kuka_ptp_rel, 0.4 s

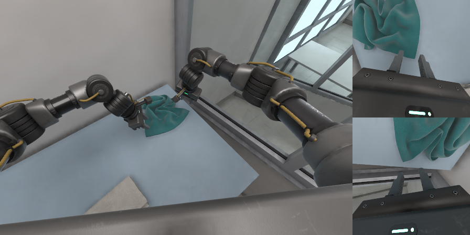R joints 67 10 -75 57 -74 -34 -17, 649 -115 916, 25 0 -97, 56 82 14, 39. L joints 60 25 -76 92 -67 -25 59, 533 89 914, 16 -32 -93, -98 -12 -13, 39. Torso joints 866. Base. Head -6 56. Camera 124 -7 1550, 55 -6 -83, -10 -99 0

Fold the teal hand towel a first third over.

R: PTP_REL {A1 -0.50, A2 -1.29, A3 -1.45, A4 -2.83, A5 1.51, A6 -0.22, A7 -2.05}
L: PTP_REL {A1 -0.83, A2 -0.59, A3 -0.18, A4 -3.28, A5 1.08, A6 1.76, A7 -2.35}
